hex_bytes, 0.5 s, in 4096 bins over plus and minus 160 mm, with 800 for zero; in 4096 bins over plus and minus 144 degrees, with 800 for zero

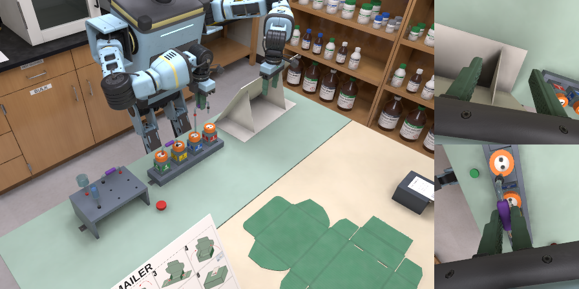R -51 800 1162, -1 100 0, 70 1 -71, 12. L 227 782 1263, 0 100 0, -62 0 -78, 62. Base. Camera 1044, 1 65 76, 100 -2 0

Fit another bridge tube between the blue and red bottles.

819804A1F7FA806805FFF8008008008008008006ED800800800
